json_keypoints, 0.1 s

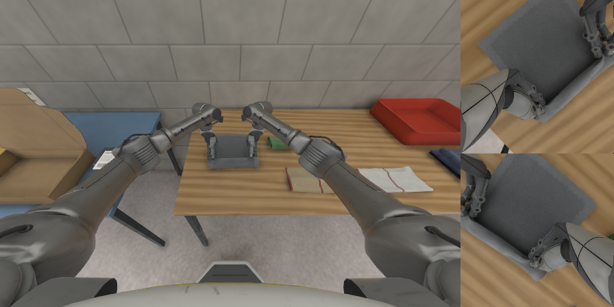R 650 -104 38, -81 6 -59, 59 13 -80, 0, tips 17 41 136, 28 55 136, 7 58 134, -11 49 129. L 641 87 36, -81 -6 -58, -58 13 80, 0, tips 17 -41 135, 26 -56 136, 6 -56 135, -11 -52 131. Base. Head 0 49. Camera 136 0 643, 66 0 -75, 0 -100 0
{"right": {"points": [747.2, -111.1, 108.4, 644.2, -105.5, 46.1, 656.0, -102.9, 30.1], "thumb": [16.8, 40.8, 135.8], "index": [27.7, 54.8, 135.9], "middle": [7.1, 57.8, 134.5], "ring": [-11.1, 48.7, 129.1]}, "left": {"points": [738.8, 93.6, 106.0, 635.6, 88.3, 44.1, 647.3, 85.6, 28.1], "thumb": [16.8, -40.6, 135.2], "index": [26.0, -55.7, 136.1], "middle": [6.4, -56.3, 134.8], "ring": [-11.4, -51.8, 131.1]}, "base": [0.0, 0.0, 0.000], "head": [0.001, 0.848]}

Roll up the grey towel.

{"right": {"points": [750.6, -112.3, 109.6, 651.5, -105.9, 41.6, 664.1, -103.4, 26.3], "thumb": [21.9, 81.4, 115.5], "index": [19.3, 32.7, 125.5], "middle": [6.2, 49.4, 130.5], "ring": [-11.1, 48.8, 129.2]}, "left": {"points": [742.7, 94.3, 108.1, 643.3, 88.2, 40.4, 655.9, 85.6, 25.1], "thumb": [21.8, -79.6, 116.1], "index": [19.4, -33.1, 124.9], "middle": [5.8, -47.2, 129.9], "ring": [-11.4, -51.6, 131.0]}, "base": [-0.3, 0.0, 0.000]}
